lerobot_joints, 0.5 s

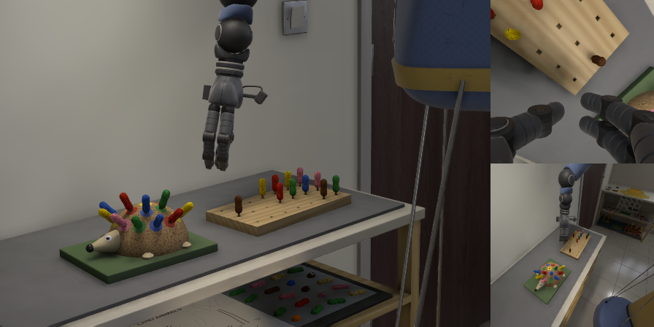R joints 100 70 -133 114 -45 -4 31, 600 -449 937, 10 22 -97, -13 97 21, 18, tips 0 -21 176, 15 19 178, -15 20 178. Torso joints 902. Base. Camera 55 1146 1357, 28 -93 -25, -96 -28 -3
{"j1.pos": 99.7, "j2.pos": 70.2, "j3.pos": -132.6, "j4.pos": 113.5, "j5.pos": -45.3, "j6.pos": -3.6, "j7.pos": 30.9, "grip.pos": 11, "thumb_x.pos": 0.0, "thumb_y.pos": -20.7, "thumb_z.pos": 176.4, "index_x.pos": 15.2, "index_y.pos": 19.1, "index_z.pos": 177.6, "middle_x.pos": -15.2, "middle_y.pos": 19.6, "middle_z.pos": 177.9, "t1.pos": 902.0, "forward.pos": 0.0, "left.pos": 0.0, "turn_left.pos": 0.0}

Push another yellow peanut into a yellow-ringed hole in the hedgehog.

{"j1.pos": 91.1, "j2.pos": 85.4, "j3.pos": -127.6, "j4.pos": 114.3, "j5.pos": -36.7, "j6.pos": -3.9, "j7.pos": 9.9, "grip.pos": 11, "thumb_x.pos": 0.0, "thumb_y.pos": -20.6, "thumb_z.pos": 176.4, "index_x.pos": 15.2, "index_y.pos": 18.8, "index_z.pos": 177.6, "middle_x.pos": -15.2, "middle_y.pos": 20.3, "middle_z.pos": 177.9, "t1.pos": 901.9, "forward.pos": -0.1, "left.pos": 0.0, "turn_left.pos": 0.0}
